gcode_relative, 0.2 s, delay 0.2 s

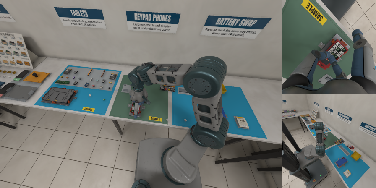R 385 225 70, 0 -1 -100, 8 100 -1, 0, tips 0 -6 157, 99 0 155, 0 8 157, -97 0 156. Base. Camera 13 171 692, 59 6 -81, 11 -99 0

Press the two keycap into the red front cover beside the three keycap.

G91 G1 X-0.5 Y1.0 Z-0.4
M100 (thumb) 0.0 -1.0 1.2
M100 (middle) 0.0 1.9 2.0
